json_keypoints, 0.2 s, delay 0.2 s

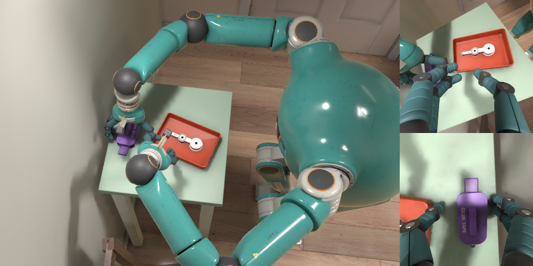R 603 20 825, 5 21 -98, 99 -17 2, 91, tips 0 -52 146, 12 56 147, -12 56 146. L 498 87 909, -14 -60 -78, -84 49 -23, 25, tips 0 22 149, 12 -24 147, -12 -16 146. Base. Camera 422 609 2059, -2 -44 -90, -100 -2 3
{"right": {"points": [596.3, -4.7, 942.3, 548.0, 29.4, 824.1, 657.1, 10.8, 826.0], "thumb": [0.0, -51.6, 145.6], "index": [11.5, 56.3, 146.6], "middle": [-11.5, 56.0, 146.4]}, "left": {"points": [514.3, 159.5, 1002.9, 478.8, 98.0, 903.5, 516.7, 75.9, 913.9], "thumb": [0.0, 22.5, 148.9], "index": [11.5, -23.7, 147.0], "middle": [-11.5, -15.7, 146.5]}, "base": [0.0, 0.0, 0.000]}

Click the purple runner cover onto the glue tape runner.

{"right": {"points": [596.3, -4.7, 956.3, 549.9, 29.1, 838.2, 655.2, 11.1, 840.0], "thumb": [0.0, -52.1, 144.8], "index": [11.5, 52.2, 146.6], "middle": [-11.5, 51.9, 146.4]}, "left": {"points": [514.3, 159.5, 1002.8, 478.7, 98.1, 903.4, 516.7, 75.8, 913.9], "thumb": [0.0, 22.9, 148.8], "index": [11.5, -24.1, 147.0], "middle": [-11.5, -15.6, 146.5]}, "base": [0.2, 0.0, 0.000]}
